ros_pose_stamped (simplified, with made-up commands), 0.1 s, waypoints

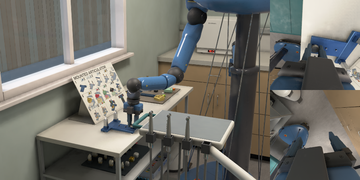R 319 -456 882, 0 0 -100, 0 -100 0, 94. L 27 710 837, 2 2 -100, 86 50 3, 27. Base. Camera -1419 1698 1563, 79 -55 -29, -57 -82 -1
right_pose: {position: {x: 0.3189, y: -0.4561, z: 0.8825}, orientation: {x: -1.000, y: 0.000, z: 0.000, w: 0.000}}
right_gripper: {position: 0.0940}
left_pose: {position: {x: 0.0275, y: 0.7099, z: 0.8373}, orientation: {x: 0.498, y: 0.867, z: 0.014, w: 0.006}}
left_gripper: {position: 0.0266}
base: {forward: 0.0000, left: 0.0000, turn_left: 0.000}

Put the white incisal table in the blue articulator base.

right_pose: {position: {x: 0.3190, y: -0.4556, z: 0.8832}, orientation: {x: -1.000, y: 0.000, z: 0.000, w: 0.000}}
left_pose: {position: {x: 0.0275, y: 0.7100, z: 0.8360}, orientation: {x: 0.498, y: 0.867, z: 0.013, w: 0.007}}
left_gripper: {position: 0.0396}
base: {forward: 0.0001, left: 0.0000, turn_left: 0.000}
